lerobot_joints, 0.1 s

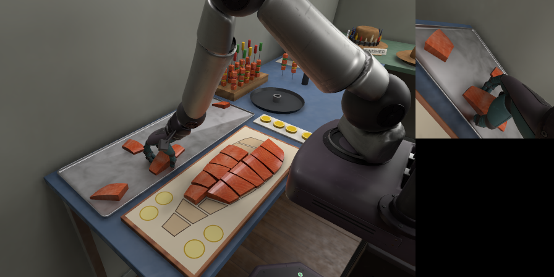R joints -43 55 -26 109 -17 -17 34, 539 156 20, 3 -12 -99, 97 25 0, 59, tips 15 10 124, 24 84 125, 7 84 125, -10 40 66, -21 39 60. Torso joints 779. Base. Camera 21 580 571, 51 -64 -57, -77 -63 2
{"j1.pos": -42.5, "j2.pos": 54.7, "j3.pos": -26.5, "j4.pos": 109.5, "j5.pos": -17.1, "j6.pos": -16.7, "j7.pos": 34.3, "grip.pos": 62, "thumb_x.pos": 15.1, "thumb_y.pos": 9.7, "thumb_z.pos": 124.3, "index_x.pos": 23.8, "index_y.pos": 83.8, "index_z.pos": 125.4, "middle_x.pos": 6.6, "middle_y.pos": 84.4, "middle_z.pos": 125.5, "ring_x.pos": -10.0, "ring_y.pos": 40.0, "ring_z.pos": 65.9, "little_x.pos": -21.5, "little_y.pos": 39.4, "little_z.pos": 59.6, "t1.pos": 779.0, "forward.pos": 0.0, "left.pos": 0.0, "turn_left.pos": 0.0}

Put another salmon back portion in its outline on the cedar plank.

{"j1.pos": -42.5, "j2.pos": 54.7, "j3.pos": -26.4, "j4.pos": 109.5, "j5.pos": -17.2, "j6.pos": -16.7, "j7.pos": 34.3, "grip.pos": 46, "thumb_x.pos": 15.1, "thumb_y.pos": 21.7, "thumb_z.pos": 124.3, "index_x.pos": 23.8, "index_y.pos": 71.8, "index_z.pos": 125.4, "middle_x.pos": 6.6, "middle_y.pos": 72.4, "middle_z.pos": 125.5, "ring_x.pos": -10.0, "ring_y.pos": 40.0, "ring_z.pos": 65.7, "little_x.pos": -21.3, "little_y.pos": 39.4, "little_z.pos": 59.6, "t1.pos": 779.0, "forward.pos": -0.1, "left.pos": -0.1, "turn_left.pos": 0.0}
